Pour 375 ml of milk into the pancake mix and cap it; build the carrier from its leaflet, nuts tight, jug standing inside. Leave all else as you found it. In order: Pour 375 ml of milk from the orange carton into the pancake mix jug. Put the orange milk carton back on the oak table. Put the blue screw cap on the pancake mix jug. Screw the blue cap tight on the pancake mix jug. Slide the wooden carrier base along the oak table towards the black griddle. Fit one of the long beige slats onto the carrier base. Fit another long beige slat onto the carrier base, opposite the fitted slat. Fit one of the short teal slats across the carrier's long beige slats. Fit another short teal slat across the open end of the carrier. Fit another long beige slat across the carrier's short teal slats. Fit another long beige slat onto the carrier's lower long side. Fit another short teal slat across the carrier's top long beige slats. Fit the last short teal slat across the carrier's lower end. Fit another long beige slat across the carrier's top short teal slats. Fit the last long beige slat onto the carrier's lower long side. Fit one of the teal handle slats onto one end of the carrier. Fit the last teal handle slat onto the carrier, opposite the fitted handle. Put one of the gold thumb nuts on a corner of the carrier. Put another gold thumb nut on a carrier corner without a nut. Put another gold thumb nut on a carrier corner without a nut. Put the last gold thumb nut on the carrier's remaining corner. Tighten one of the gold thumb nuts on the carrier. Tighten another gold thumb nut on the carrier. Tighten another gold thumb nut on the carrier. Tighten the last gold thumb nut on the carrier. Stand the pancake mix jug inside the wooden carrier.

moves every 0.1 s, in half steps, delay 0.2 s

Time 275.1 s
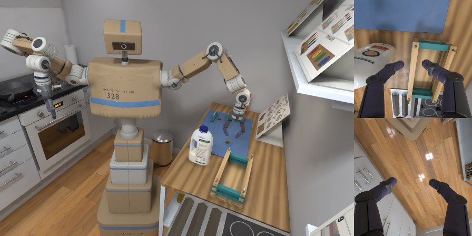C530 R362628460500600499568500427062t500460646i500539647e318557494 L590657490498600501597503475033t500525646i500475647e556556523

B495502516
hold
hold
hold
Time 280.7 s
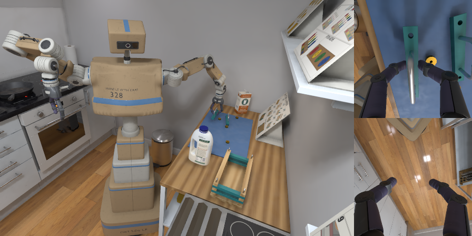C530 R370628458500600499574500433062t500460646i500539647e324557487 L593695621501600500593500462015t500515645i500484646e553588602

L508450387499462502500
L508456381499460502500
L507466407497470500500
L503482453497484500500
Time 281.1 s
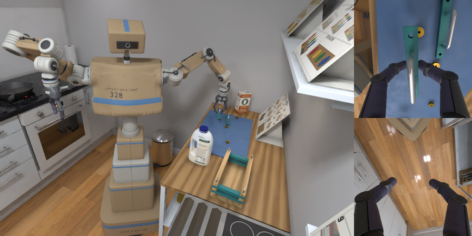C530 R370628458500600499574500433062t500460646i500539647e324557487 L595683600501600501599500487015t500515645i500484646e552575598

L499494489
hold
hold
hold
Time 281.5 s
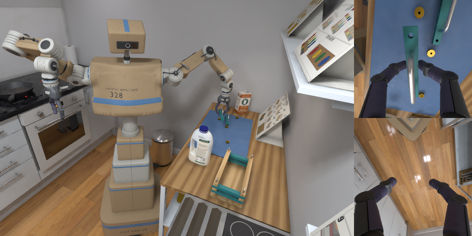C530 R370628458500600499574500433062t500460646i500539647e324557487 L596680591500600500600500498015t500515645i500484646e553572596

hold
L497498503
hold
hold
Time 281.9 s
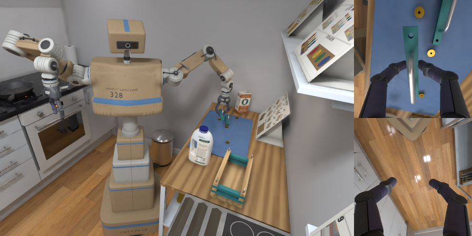C530 R370628458500600499574500433062t500460646i500539647e324557487 L596680591500600500600500498015t500515645i500484646e553573596

hold
L500482453500486500500
L506468406500470500500
L508462379500462500500
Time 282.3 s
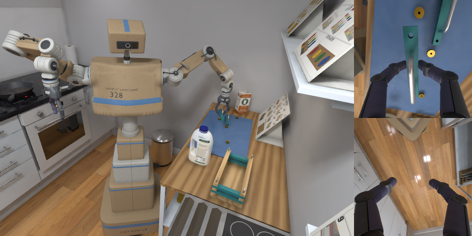C530 R370628458500600499574500433062t500460646i500539647e324557487 L596680591500600500600500499015t500515645i500484646e553573596

L508466381500462500500
L509468383500462500500
L509468380500462500500
L509470380500462500500
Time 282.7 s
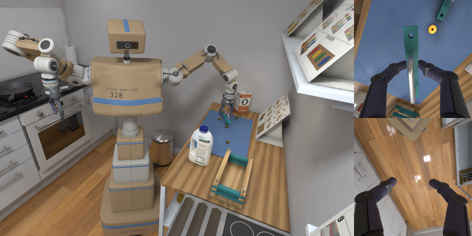C530 R370628458500600499574500433062t500460646i500539647e324557487 L598673566501600500597499525015t500515645i500484646e557571590

L508472381497462500500
L509474380497462500500
L511474381498462499500e537520416
L509476383500464500500e526504404
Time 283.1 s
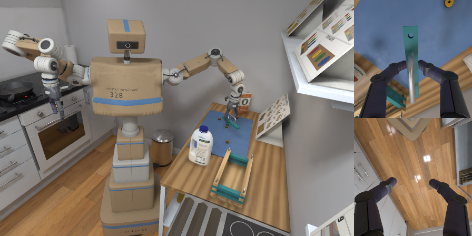C530 R370628458500600499574500433062t500460646i500539647e324557487 L601668541501600500587499550015t500515645i500484646e564574578

L508478381498464499500e519502393
L509480383498464499500e509500393
L508482384497464500500e498494384
L508490381497464500500
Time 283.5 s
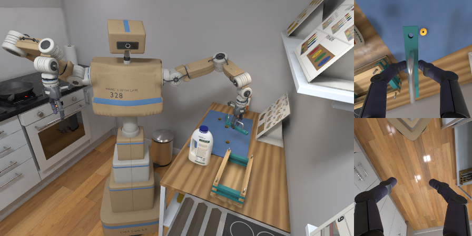C530 R370628458500600499574500433062t500460646i500539647e324557487 L603664517501600501570499571015t500515645i500484646e570576559

L508504381498464499500
L503528409498470499500
L500546440496476499500
L501536474496484499500
